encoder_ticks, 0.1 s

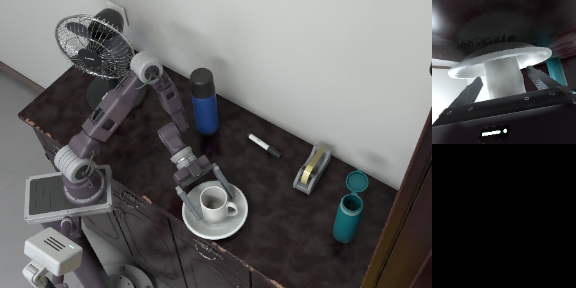R joints -34 55 -18 123 89 -50 -4, 482 -109 53, 41 -81 -42, 89 45 0, 110. Camera 454 -939 1556, 3 57 -82, 99 -15 -6
1656,2674,1838,3443,3064,1480,2007,110

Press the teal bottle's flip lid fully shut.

1621,2626,1850,3457,3123,1458,1956,110
